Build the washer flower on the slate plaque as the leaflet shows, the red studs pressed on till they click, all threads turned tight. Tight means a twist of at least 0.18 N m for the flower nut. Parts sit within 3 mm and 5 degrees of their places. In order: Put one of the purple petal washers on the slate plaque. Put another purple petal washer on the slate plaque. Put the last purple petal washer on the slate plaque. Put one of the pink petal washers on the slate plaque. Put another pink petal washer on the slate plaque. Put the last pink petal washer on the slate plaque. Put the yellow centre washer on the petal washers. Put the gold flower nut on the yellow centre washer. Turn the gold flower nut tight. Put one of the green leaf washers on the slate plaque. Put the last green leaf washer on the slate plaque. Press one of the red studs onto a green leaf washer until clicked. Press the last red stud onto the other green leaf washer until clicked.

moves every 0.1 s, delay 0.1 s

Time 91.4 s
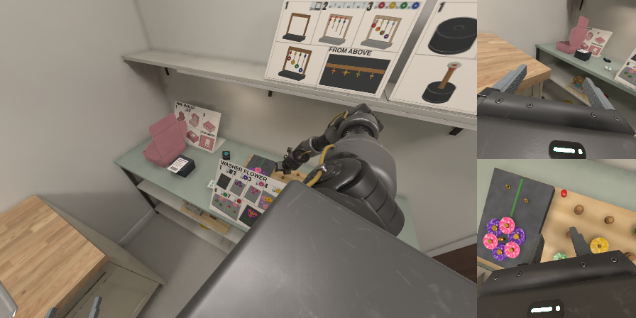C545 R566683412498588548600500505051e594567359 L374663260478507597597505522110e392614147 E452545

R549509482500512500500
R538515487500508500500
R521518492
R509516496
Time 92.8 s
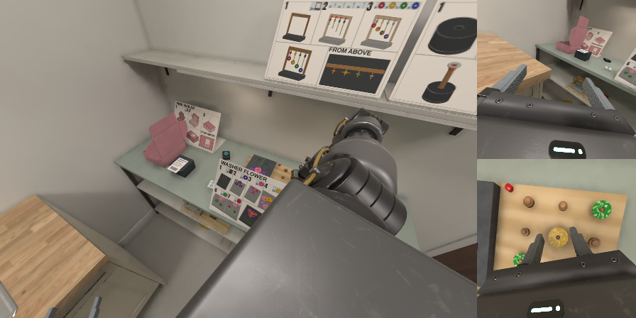C545 R588693404506588548599500487051e596570357 L374663260478507597597505522110e392614147 E452545

R500510501
R500508500
R500506500
hold
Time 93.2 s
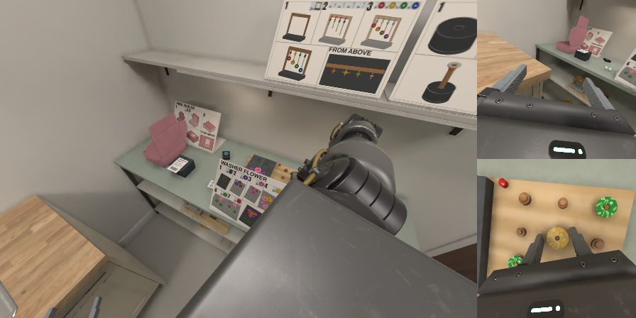C545 R588697404506588547599500487051e594574357 L374663260478507597597505522110e392614147 E452545

hold
hold
R499500499500500500486
hold
R500500500
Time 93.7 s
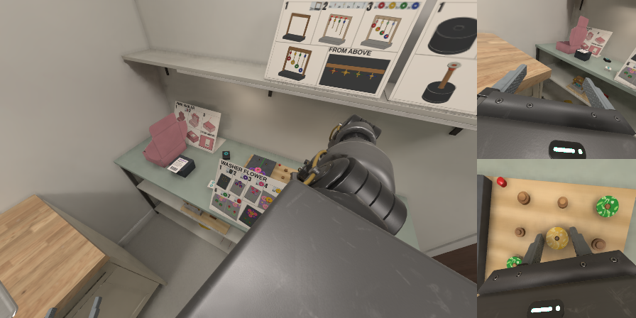C545 R588698404506588548599500487051e594575357 L374663260478507597597505522110e392614147 E452545

hold
hold
hold
R500497501
R500493501
